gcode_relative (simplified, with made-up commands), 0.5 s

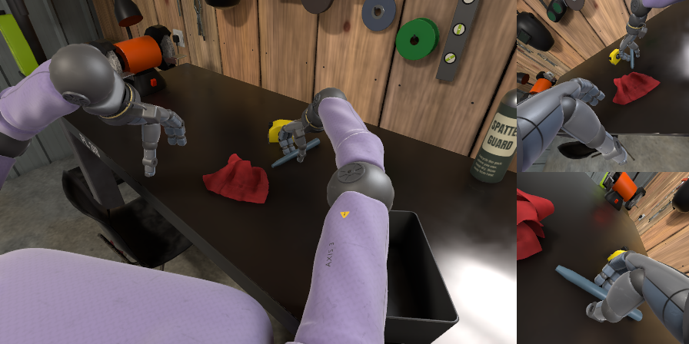R 771 -141 916, 3 3 -100, 68 73 4, 31, tips 17 10 106, 26 56 107, 7 56 107. L 475 49 1080, 0 0 -100, -100 0 0, 83, tips 17 11 104, 26 -92 107, 7 -92 107. Camera 59 -247 1382, 77 22 -59, 25 -97 -4

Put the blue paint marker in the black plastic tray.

T1 G91 G1 X0.0 Y-0.1 Z0.0 A0.0 B0.0 C0.0 S11.4
T1 M100 (thumb) -0.1 4.1 0.1
T1 M100 (index) 0.0 -7.5 0.0
T1 M100 (middle) 0.0 -7.5 0.0
T2 G91 G1 X0.0 Y-0.1 Z0.0
